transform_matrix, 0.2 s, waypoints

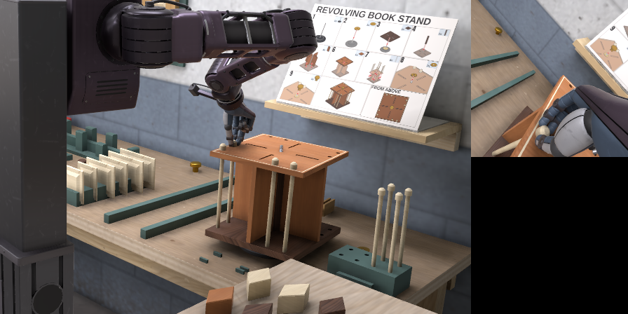R 498 60 262, 1 0 -100, 95 31 1, 9, tips 13 27 104, 20 49 105, 5 48 105, -9 35 47, -18 35 43. Base. Camera -661 -1161 696, 67 70 -27, 73 -68 6
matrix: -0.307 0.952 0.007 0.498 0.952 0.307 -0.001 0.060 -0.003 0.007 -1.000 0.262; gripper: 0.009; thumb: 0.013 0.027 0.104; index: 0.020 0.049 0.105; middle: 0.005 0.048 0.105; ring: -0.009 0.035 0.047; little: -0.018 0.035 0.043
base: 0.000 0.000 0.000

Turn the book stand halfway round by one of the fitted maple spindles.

matrix: -0.306 0.952 0.006 0.477 0.952 0.306 -0.001 0.037 -0.003 0.005 -1.000 0.261; gripper: 0.000; thumb: 0.013 0.037 0.101; index: 0.019 0.043 0.103; middle: 0.005 0.043 0.103; ring: -0.009 0.036 0.046; little: -0.018 0.034 0.043
